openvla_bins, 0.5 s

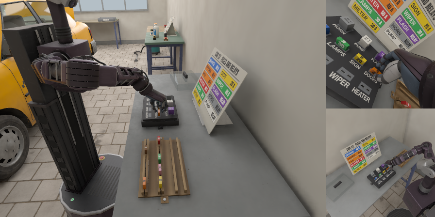R -19 7 886, 3 87 49, 100 -7 6, 19, tips 12 23 104, 20 55 105, 5 55 105, -9 34 52, -19 34 46. Base. Camera 526, -2 -86 -51

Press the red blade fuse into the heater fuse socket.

127 132 88 129 130 130 65 128 128 128 128 128 128 128 128 128 128 128 130 128 128 129 128 128 128
